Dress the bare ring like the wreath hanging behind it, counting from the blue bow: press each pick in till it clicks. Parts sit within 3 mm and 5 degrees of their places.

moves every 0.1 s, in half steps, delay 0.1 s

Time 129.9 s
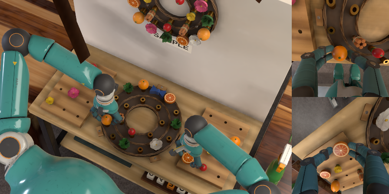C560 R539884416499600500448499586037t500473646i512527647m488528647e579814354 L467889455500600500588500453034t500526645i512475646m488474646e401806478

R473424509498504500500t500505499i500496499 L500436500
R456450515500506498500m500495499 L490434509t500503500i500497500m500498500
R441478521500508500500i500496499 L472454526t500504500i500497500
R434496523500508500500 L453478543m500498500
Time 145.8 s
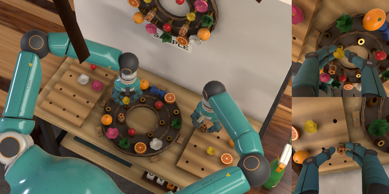C560 R556890447499600499422500563021t500480645i512519647m488519646e576819376 L485889474497600499600503502017t500517645i512484646m488482646e416808477

R500506502t500502499i500498499m500499500 L500526500t500480491m500516494
Rt500509497i500493497m500494498 L500526500t500481492i500515494
Rt500502500i500498500m500499500 L500524498
Rt500505499i500495499m500496499 L498524499
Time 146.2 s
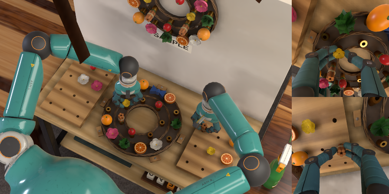C560 R556891447499600499422500563013t500485644i512515646m488516646e576819377 L485893474498600500600502503015t500516644i512485646m488482646e416810478

R500502502500500498500t500509497i500492498m500493498 L498522499
Rt500510496i500491497 L498514499t500480491i500516494
R500498502 L498508499t500485494i500512496m500513497
R500486500t500506498i500494498m500495499 L500504500t500495498i500504499m500504499
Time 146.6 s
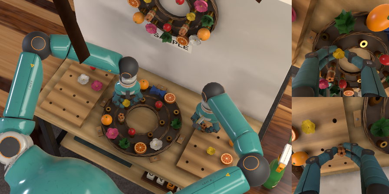C560 R556891447500600499422501563012t500486645i512514646m488515646e576819377 L485893474498600500600502502015t500516644i512485646m488482645e416810478

R500468500t500505498i500495498m500496499 L500502498t500501500i500499500m500499500
R500438500m500497499e494472491 L498494499t500502500i500498500m500498500e501490496
R498416499t500504499i500496499e491464490 L498482499t500503500i500497500m500497500
R479416497500500502500t500503499i500497499m500498499e488464495 L500452498t500502500i500497500m500497500
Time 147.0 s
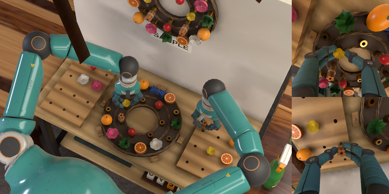C560 R556881447500600499422500563012t500485645i512514646m488516646e575814375 L485892474497600499600503502021t500519645i512482646m488480646e416808477

R455432495 L496426501t500502500i500497500m500497500
R434462494 L477430516t500505500i500495500
R420488496502500501500t500503499m500499500 L453450533t500506500i500495500m500497500
R416500495 L430474547500500498500t500509500i500491500m500493500
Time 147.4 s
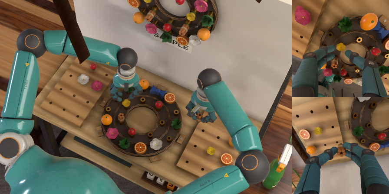C560 R545869446499600500422499563013t500485645i512514646m488516646e572809377 L481878476497600499600503502028t500522645i512478646m488477646e408803476

R416502495500500502500 L415492555t500507501
R416502495501500504500i500497499e480484526 L410500558t500505501e409506501
R416502495 L410500560500500500500e414508495
R416500493t500502499 L410500560501500498500e416514493
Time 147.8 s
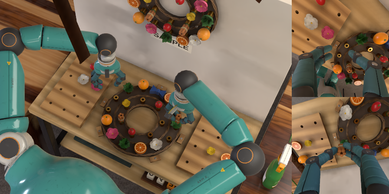C560 R526869445498600501422497562013t500485645i512514646m488516646e568806382 L463876488499600499600501503042t500530646i512471646m488471646e389805476

R418500494500500502500 L412504560t500501500e423516491
R433508495501500504500i500498499 L426510550
R451518496 L447516536500500500500
R475526498500500502500t500504499i500497499m500498499 L474524519
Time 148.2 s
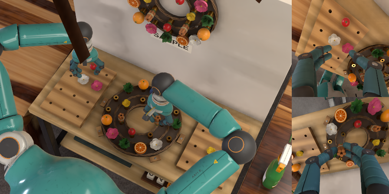C560 R510871443496600502422496563014t500484645i512514646m488516646e563804389 L445878499500600500600500503044t500531646i512470646m488470646e375808474

R492528500i500496499m500497499 L493528506
R502522500t500505498 L500522500
R502512500 L502512500
R500506500t500504499
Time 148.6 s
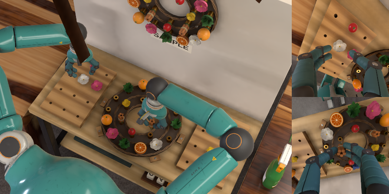C560 R508876443496600502422495562013t500485645i512514646m488516646e563806390 L443882501500600500600500503044t500531646i512470646m488470646e375810475

R500502500t500503499 L500502500
hold
Rm500498500
R500502500t500503499i500497499 L500502498
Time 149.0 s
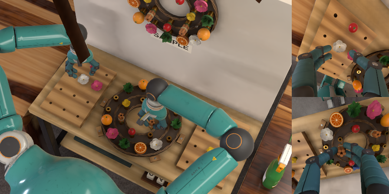C560 R508876443496600502422495562013t500485645i512514646m488516646e563806390 L443883501500600500600500503044t500531646i512470646m488470646e375810475

R499518496 L500518498
R497534495t500502499 L498534500
R497540497i500498499m500499499 L498538500
R498536499t500503499i500497499m500498499 L500534500
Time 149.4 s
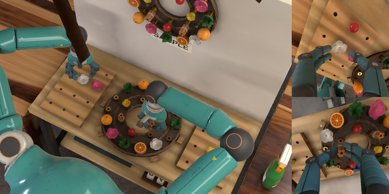C560 R508881442496600502422495562013t500484645i512514646m488516647e564809391 L443888501500600500600500503044t500531646i512470646m488470646e375812476

R500532500t500509496i500492497m500494497 L500526500
R500528500t500516493i500487495m500488496 L500520500
R500526500t500521490i500483493m500485494 L500512500
R500524500t500521490i500483493m500484494e500502502 L500506500t500495500i500503501m500503501
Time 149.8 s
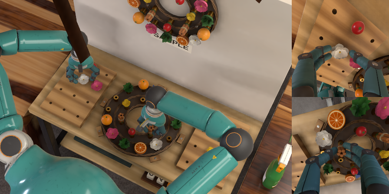C560 R508888442496600502422495562011t500486644i512514646m488515646e564812393 L443893501500600500600500503044t500531646i512470646m488470646e376814476

R500524500t500520490 Li500504501m500504501e501492498
R500524500t500519491m500485494 Lt500495500i500505500m500504500
R502524500500500500500t500518491 Lt500499500i500502500m500502500
Rt500519491 Lt500493498i500505498m500505498
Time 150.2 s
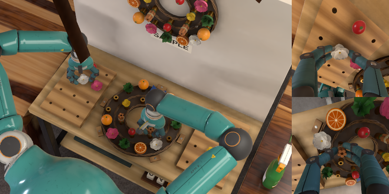C560 R507890442496600503422495562009t500487644i512513646m488515645e564812393 L443893500500600500600500503036t500526646i512474647m488474647e376813476

Lt500486495i500510497m500510497
Rt500520490i500483493m500484494 Lt500481494i500514496m500514496
Rt500521490 Lt500484495
hold
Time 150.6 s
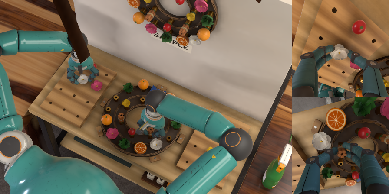C560 R507890442496600503422494562009t500487644i512513645m488514645e564812393 L443893501500600500600500503030t500523645i512475646m488476646e376813476

Lt500486495m500512497
L503502503i500512497m500511497
Lt500487496i500511498m500510498
Lt500488496
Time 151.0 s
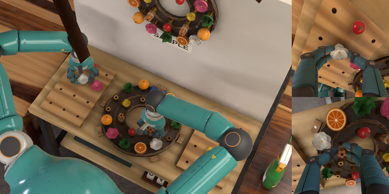C560 R507890442496600503422494562009t500487644i512513645m488514645e564812393 L443894501500600500600500503030t500523645i512475646m488476646e376813476

L500500502
Lt500489496i500510497m500509497
R502514501 Lt500490497i500509497m500508498
R502504500 Lt500491497
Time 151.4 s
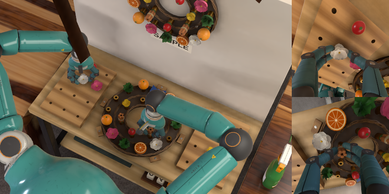C560 R507890442495600503422494562009t500487644i512513646m488514645e564812393 L443893501500600500600500503031t500524645i512476646m488476646e376813476

R500500500t500511495i500491497m500492497 L500494502i500508498m500507498
R500500500t500500499i500499500m500499500 L500480500
R500496500t500499500i500501500m500501500 L500454500t500490497
R502490500t500498500i500502500m500502500 L500424500
